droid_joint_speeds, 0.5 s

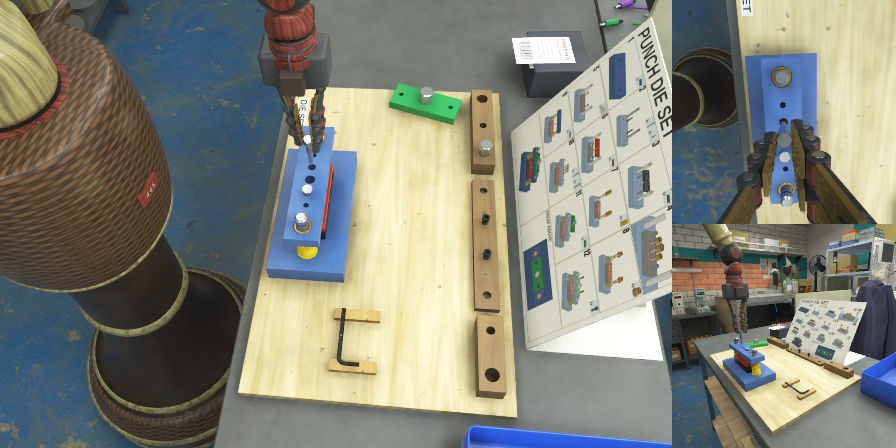R joints -14 -1 52 100 0 29 93, 459 108 1070, 1 0 -100, 98 18 1, 16. Torso joints 424. Base. Camera 713 -472 1774, -19 51 -84, 96 28 -5

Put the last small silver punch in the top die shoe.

[0.01, 0.08, 0.07, -0.03, 0.00, -0.14, -0.01, 0.94, 0.000, 0.000, 0.000, 0.000]
